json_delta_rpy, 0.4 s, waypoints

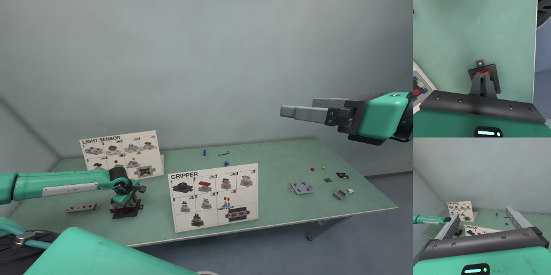R 436 -103 1507, 64 70 -32, 71 -69 -11, 110. L 358 468 937, 0 1 -100, -100 5 0, 9. Base. Head 15 40. Camera 136 23 1638, 74 20 -64, 26 -96 0

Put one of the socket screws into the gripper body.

{"right": {"position": {"x": 0.4, "y": 0.3, "z": 0.0}}, "left": {"position": {"x": 1.9, "y": 0.9, "z": -2.0}, "rotation": {"roll": 0.0, "pitch": 0.1, "yaw": 11.7}, "grip": 0.21}}
